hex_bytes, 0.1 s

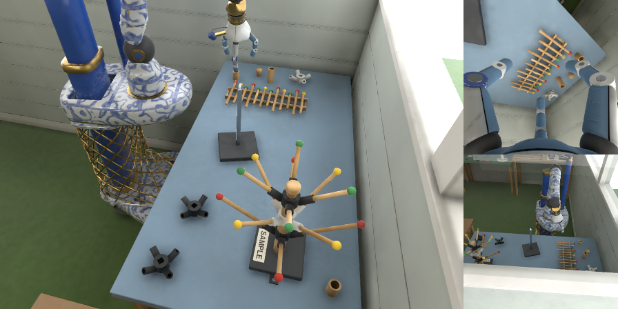R 31 577 1073, 6 98 20, 17 -20 96, 94, tips 0 -59 147, 46 27 147, -46 27 147. Base. Camera 819, 1 71 70, 100 -1 0

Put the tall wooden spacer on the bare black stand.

7708D08DF78D7F58327928008258007D67EB8008297E6800800800800
